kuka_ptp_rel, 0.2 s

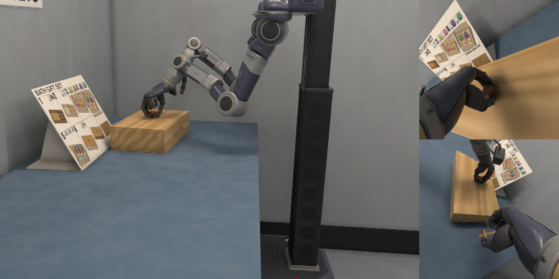R joints 35 28 -22 99 44 -102 -45, 472 -218 167, 0 0 -100, 64 77 0, 32, tips 15 24 124, 21 70 126, 4 70 125, -12 71 122, -27 73 109. L joints -12 30 -24 84 -18 -88 48, 539 38 108, 1 2 -100, -96 -27 -1, 18, tips 14 -30 124, 24 -64 125, 7 -64 125, -10 -42 56, -22 -42 51. Torso joints 637. Base. Camera 194 1793 475, 6 -96 -26, -100 -7 2

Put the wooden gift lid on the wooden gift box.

R: PTP_REL {A1 -0.02, A2 -0.01, A3 -0.01, A4 0.05, A5 -0.02, A6 -0.01, A7 0.04}
R: GRIP(31.3)
L: PTP_REL {A1 0.03, A2 -0.03, A3 0.01, A4 0.06, A5 0.00, A6 0.00, A7 -0.02}
L: GRIP(30.6)
L: SET_thumb({thumb_x -0.2, thumb_y 6.8, thumb_z 0.1})
L: SET_index({index_x 0.0, index_y -6.6, index_z 0.1})
L: SET_middle({middle_x 0.0, middle_y -8.1, middle_z 0.2})
L: SET_ring({ring_x -0.2, ring_y 0.7, ring_z 1.9})
L: SET_little({little_x -0.4, little_y 1.0, little_z 1.1})
